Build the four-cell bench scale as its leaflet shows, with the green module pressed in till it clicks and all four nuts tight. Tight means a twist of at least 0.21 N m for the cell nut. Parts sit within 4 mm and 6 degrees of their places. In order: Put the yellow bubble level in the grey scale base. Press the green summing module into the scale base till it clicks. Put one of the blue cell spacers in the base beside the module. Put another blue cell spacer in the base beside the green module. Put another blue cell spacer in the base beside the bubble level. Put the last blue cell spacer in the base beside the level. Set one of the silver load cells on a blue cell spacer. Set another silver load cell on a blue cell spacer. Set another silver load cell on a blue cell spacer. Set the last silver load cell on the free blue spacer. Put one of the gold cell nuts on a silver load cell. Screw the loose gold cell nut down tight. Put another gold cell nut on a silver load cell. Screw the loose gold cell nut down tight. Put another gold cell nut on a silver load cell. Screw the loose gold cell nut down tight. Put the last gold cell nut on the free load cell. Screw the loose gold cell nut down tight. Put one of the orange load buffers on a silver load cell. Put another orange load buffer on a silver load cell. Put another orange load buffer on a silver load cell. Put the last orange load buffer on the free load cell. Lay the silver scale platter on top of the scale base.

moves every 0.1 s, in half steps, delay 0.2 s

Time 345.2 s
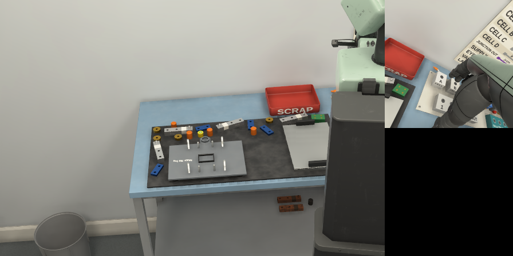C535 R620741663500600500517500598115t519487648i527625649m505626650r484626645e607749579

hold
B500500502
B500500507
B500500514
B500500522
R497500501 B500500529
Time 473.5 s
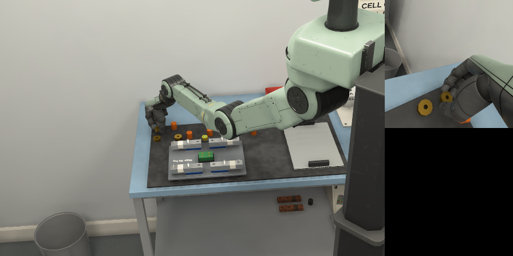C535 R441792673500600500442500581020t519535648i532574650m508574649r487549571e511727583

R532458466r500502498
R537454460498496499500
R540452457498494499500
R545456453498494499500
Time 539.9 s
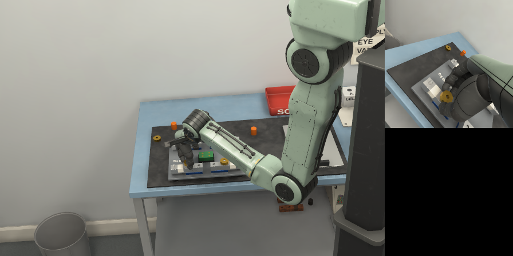C535 R471782606503600500470501595025t519533648i531578650m507577650r486552567e549740525

Rt500498500i500502500m501502500r500499507
Rr500500505
Rr500500504
R498498504499500502500
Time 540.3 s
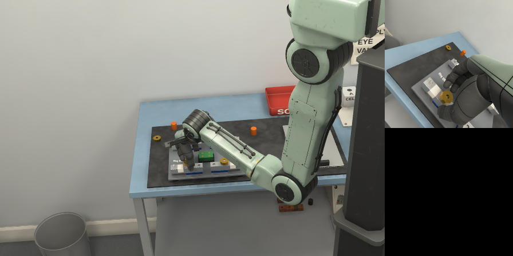C535 R471783606503600500470501595040t519527648i531586650m508586650r486548576e549740525

R498498510499500506500
R497500512
R495500511
R480498510
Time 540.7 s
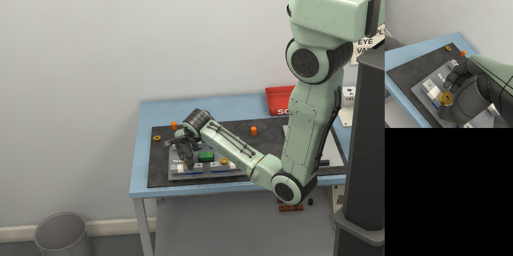C535 R471782607500600500470500595040t519527648i531586650m509586650r486548580e549740525

R467498513
R466500526500500500500
R477500540t502506499
R500498547t500508499
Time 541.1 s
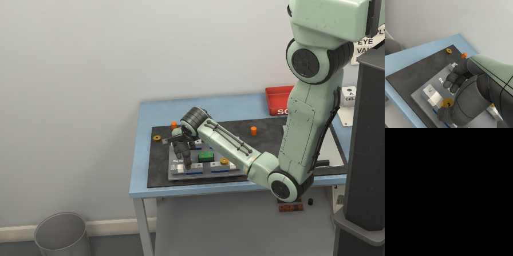C535 R468782609500600500469500595044t518523649i531586650m509585650r486548580e545739527

R524498542t498509499
R543500521t495506500
R548500492t494501500
R535502468t496497501
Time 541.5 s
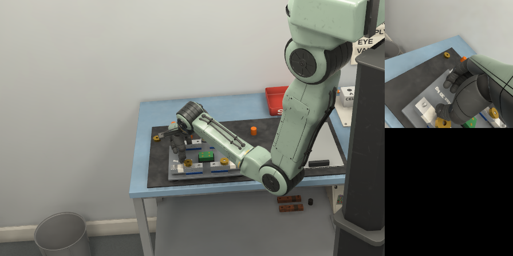C535 R466782618500600499470501595037t524530648i531586650m509585650r486548580e542738532

R515502459t498494501
R494504457t501491501
R476502462t504491501
R462500482t507493501
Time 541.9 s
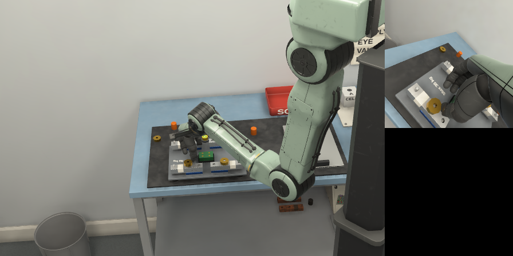C535 R473782615500600500470500595031t516535647i531586650m509585650r486548580e548740527

R455500505t507498501
R463500527t504501500
R479498539t503504500
R504498544t500505500
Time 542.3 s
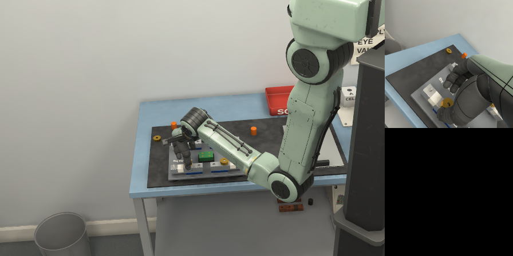C535 R467783609500600500469500595045t519521649i531586650m509585650r486548580e545739528

R525498541t498506499
R542502518t495504499
R549502490t492501500
R537502469t494497500
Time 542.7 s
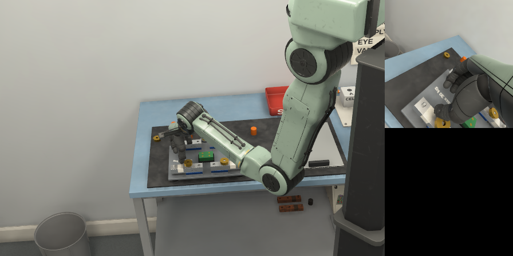C535 R466782618500600499470501595039t526528649i531586650m509585650r486548580e542738532

R517504455t495492501
R494504453t498490502
R477504460t502489502
R462502482t506493501
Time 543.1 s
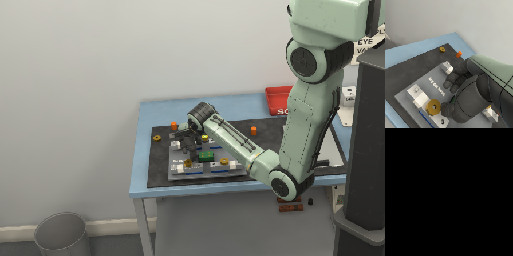C535 R473782614500600500470500595032t516534647i531586650m509585650r486548580e548740527

R458500504t507498501
R466500524t505501500
R482500538t503504500
R504500544t501506499
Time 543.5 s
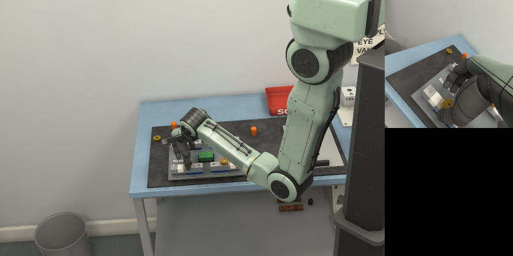C535 R467783609500600500469500595046t518520649i531586650m509585650r486548580e545739528

R523498540t498508499
R542500518t494508499
R550502493t491503500
R539504470t492499500
